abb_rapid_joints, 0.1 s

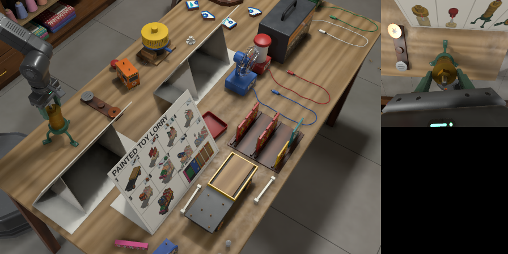R joints 16 35 94 0 51 -164, 475 -190 168, -1 0 -100, -53 -85 0, 61. Torso joints 494. Base. Camera 887 -1203 1379, 6 59 -80, 100 -9 0
MoveAbsJ [16.4,34.6,94.3,-0.1,51.4,-164.4], vmax, fine, tool0;
g_MoveTo 60.5;
Set_torso [494.4];
Set_base [0.0,0.0,0.0];

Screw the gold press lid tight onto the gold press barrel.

MoveAbsJ [16.4,34.6,94.2,0.0,51.5,-158.1], vmax, fine, tool0;
g_MoveTo 54.3;
Set_base [0.0,0.1,0.0];
